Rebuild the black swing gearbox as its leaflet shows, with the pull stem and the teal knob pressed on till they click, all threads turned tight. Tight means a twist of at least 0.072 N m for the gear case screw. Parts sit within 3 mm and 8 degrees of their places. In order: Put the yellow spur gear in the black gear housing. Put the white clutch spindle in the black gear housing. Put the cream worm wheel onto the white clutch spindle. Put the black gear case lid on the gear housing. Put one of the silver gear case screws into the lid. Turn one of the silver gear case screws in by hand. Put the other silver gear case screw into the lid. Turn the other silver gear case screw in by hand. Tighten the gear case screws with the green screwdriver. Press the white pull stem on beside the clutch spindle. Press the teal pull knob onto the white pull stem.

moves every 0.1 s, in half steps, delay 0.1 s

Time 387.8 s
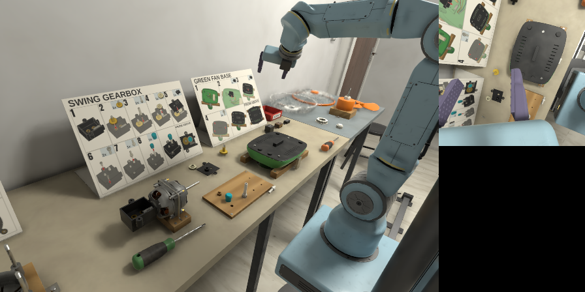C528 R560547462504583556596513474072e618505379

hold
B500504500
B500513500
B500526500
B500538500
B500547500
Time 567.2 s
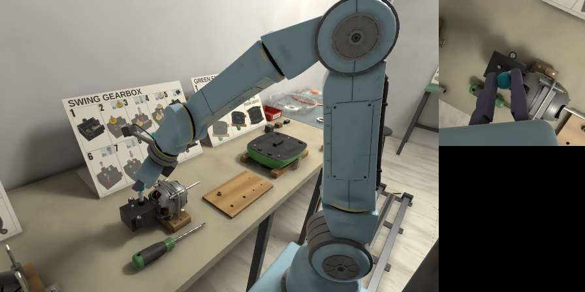C528 R462597371445583505510501599019e552507347

hold
R500496500
hold
hold
R502498499500500500526
hold
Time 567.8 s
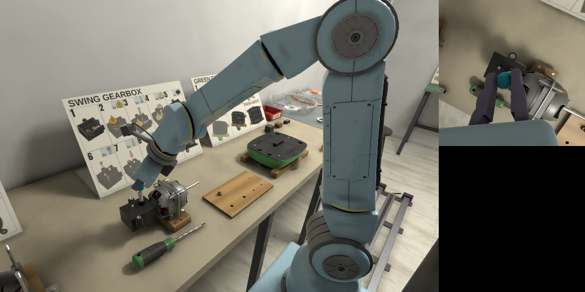C528 R461597371445584505510501599020e552507346

R504492499
R508478501
R519450499
R525428497
R528414497
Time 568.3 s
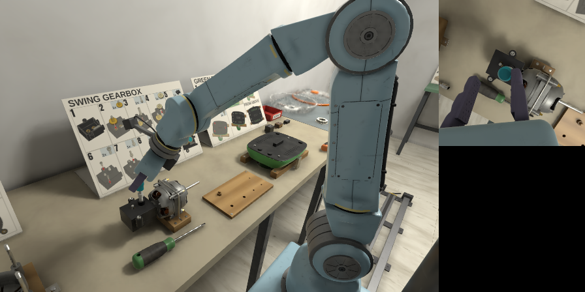C528 R464589371445583505510501599045e561506344

R528408497
R526408495
R526414495
R522436496
R518458497
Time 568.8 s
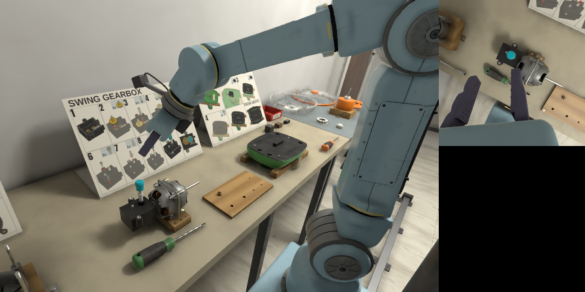C528 R472565370445583505510500599045e576505341

R507480500
hold
hold
hold
hold
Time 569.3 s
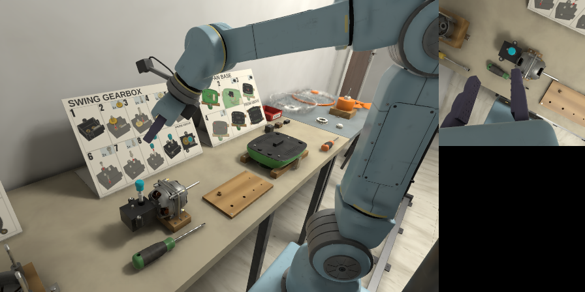C528 R474561370445584505510500599045e577505340

hold
hold
hold
hold
hold
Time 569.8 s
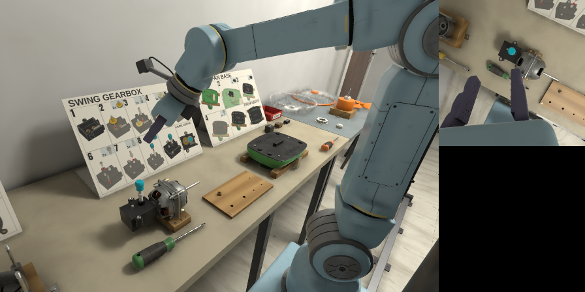C528 R474561370445584505510500599045e577505340

done
